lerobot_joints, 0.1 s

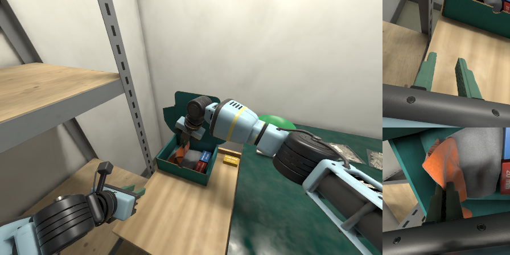R joints 109 12 -74 60 79 -76 75, 670 -37 102, 16 30 -94, -49 -80 -34, 3. L joints 67 43 -51 136 28 -81 45, 480 129 101, 65 -30 -70, -42 -91 0, 30. Torso joints 358. Base. Head -8 36. Camera 218 -12 525, 80 -11 -59, -14 -99 0
{"right_j1.pos": 108.8, "right_j2.pos": 12.4, "right_j3.pos": -74.5, "right_j4.pos": 59.5, "right_j5.pos": 79.3, "right_j6.pos": -76.0, "right_j7.pos": 75.3, "right_grip.pos": 3, "left_j1.pos": 66.8, "left_j2.pos": 43.2, "left_j3.pos": -51.2, "left_j4.pos": 136.4, "left_j5.pos": 27.7, "left_j6.pos": -80.6, "left_j7.pos": 45.3, "left_grip.pos": 27, "t1.pos": 358.1, "forward.pos": 0.0, "left.pos": 0.0, "turn_left.pos": 0.0, "pan.pos": -7.9, "tilt.pos": 36.1}

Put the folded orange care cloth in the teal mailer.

{"right_j1.pos": 108.1, "right_j2.pos": 14.0, "right_j3.pos": -75.1, "right_j4.pos": 61.6, "right_j5.pos": 78.8, "right_j6.pos": -76.8, "right_j7.pos": 76.0, "right_grip.pos": 0, "left_j1.pos": 66.8, "left_j2.pos": 43.2, "left_j3.pos": -51.2, "left_j4.pos": 136.4, "left_j5.pos": 27.7, "left_j6.pos": -80.6, "left_j7.pos": 45.3, "left_grip.pos": 27, "t1.pos": 358.1, "forward.pos": 0.2, "left.pos": 0.0, "turn_left.pos": 0.0, "pan.pos": -7.8, "tilt.pos": 36.1}
